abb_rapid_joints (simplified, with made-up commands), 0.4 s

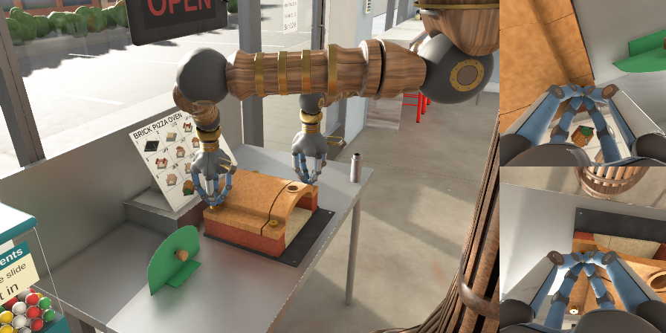R joints 51 66 -107 124 61 -91 24, 501 -138 139, 0 0 -100, 60 80 0, 6, tips 0 -13 180, 13 0 179, 0 13 179, -13 0 180. L joints 29 91 -119 88 92 -61 -4, 722 135 139, 0 0 -100, -45 89 0, 7, tips 0 13 179, 13 0 179, 0 -13 179, -13 0 179. Torso joints 454. Base. Camera 37 1026 787, 47 -77 -43, -86 -50 -4
T_ROB_R: MoveAbsJ [51.1,66.2,-106.8,124.5,60.6,-90.7,24.0], v10, fine, tool0;
T_ROB_R: g_MoveTo 6.1;
T_ROB_R: Set_thumb [0.0,-12.8,179.6];
T_ROB_R: Set_index [13.1,0.4,179.1];
T_ROB_R: Set_middle [-0.3,12.9,179.5];
T_ROB_R: Set_ring [-12.7,-0.2,179.7];
T_ROB_L: MoveAbsJ [28.6,91.3,-118.8,88.2,92.0,-61.1,-4.2], v10, fine, tool0;
T_ROB_L: g_MoveTo 6.5;
T_ROB_L: Set_thumb [0.0,12.9,179.5];
T_ROB_L: Set_index [12.9,-0.1,179.4];
T_ROB_L: Set_middle [0.3,-13.2,179.3];
T_ROB_L: Set_ring [-12.9,0.0,179.1];
Set_torso [453.6];
Set_base [0.0,0.0,0.0];

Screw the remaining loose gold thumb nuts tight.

T_ROB_R: MoveAbsJ [48.5,73.7,-110.8,124.2,64.6,-82.9,-15.5], v80, fine, tool0;
T_ROB_R: g_MoveTo 4.3;
T_ROB_R: Set_thumb [0.0,-11.4,179.0];
T_ROB_R: Set_index [12.0,0.0,178.8];
T_ROB_R: Set_middle [-0.3,12.1,179.0];
T_ROB_R: Set_ring [-11.5,-0.8,178.8];
T_ROB_L: MoveAbsJ [28.3,91.9,-119.8,88.3,92.5,-60.0,40.3], v10, fine, tool0;
T_ROB_L: g_MoveTo 4.8;
T_ROB_L: Set_thumb [0.0,11.8,179.1];
T_ROB_L: Set_index [12.0,0.1,178.5];
T_ROB_L: Set_middle [0.3,-12.7,178.3];
T_ROB_L: Set_ring [-11.9,0.2,178.7];
Set_torso [454.5];
Set_base [-0.1,0.0,0.0];
